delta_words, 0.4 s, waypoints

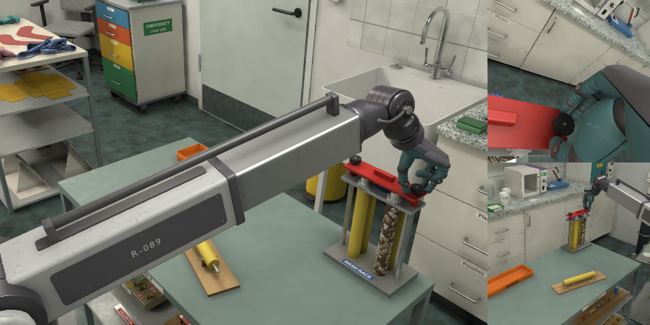R 377 544 878, 0 100 1, 97 0 25, 31, tips 16 24 121, 24 71 123, 6 70 123, -8 28 69, -17 31 60. Base. Camera 818, 1 49 87, 100 -2 0

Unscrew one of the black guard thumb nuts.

R right 1 away 1 cw 48 open 1t499499500i500501500m501501500r499503508l500501509 B500500500
